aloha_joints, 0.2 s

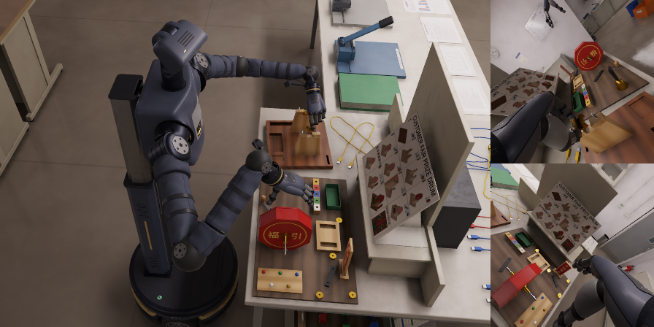R joints 46 69 -16 128 77 -93 30, 442 -301 408, 0 0 -100, 97 26 0, 96, tips 15 -12 123, 21 106 124, 4 106 125, -13 107 122, -28 104 102. L joints 40 50 -35 76 107 -75 -80, 557 290 185, 14 -23 -96, -12 96 -24, 9, tips 15 -30 124, 15 -64 126, 7 -45 63, -10 -43 56, -22 -42 51. Torso joints 758. Base. Camera 354 -1231 1535, -4 69 -73, 100 7 2
[0.701, 0.877, -0.613, 1.320, 1.865, -1.305, -1.401, 0.10, 0.015, -0.030, 0.124, 0.015, -0.064, 0.126, 0.007, -0.045, 0.063, -0.010, -0.043, 0.056, -0.022, -0.042, 0.051, 0.803, 1.204, -0.273, 2.236, 1.350, -1.620, 0.520, 1.00, 0.015, -0.012, 0.123, 0.021, 0.106, 0.124, 0.004, 0.106, 0.125, -0.013, 0.107, 0.122, -0.028, 0.104, 0.102, 0.758, 0.000, 0.000, 0.000]

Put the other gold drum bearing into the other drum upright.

[0.692, 0.875, -0.612, 1.316, 1.861, -1.301, -1.424, 0.00, 0.016, -0.044, 0.121, 0.017, -0.050, 0.122, 0.007, -0.045, 0.063, -0.010, -0.043, 0.056, -0.022, -0.042, 0.051, 0.803, 1.204, -0.273, 2.236, 1.351, -1.620, 0.521, 1.00, 0.015, -0.012, 0.123, 0.021, 0.106, 0.124, 0.004, 0.106, 0.125, -0.013, 0.107, 0.122, -0.028, 0.104, 0.102, 0.758, 0.000, 0.000, 0.000]
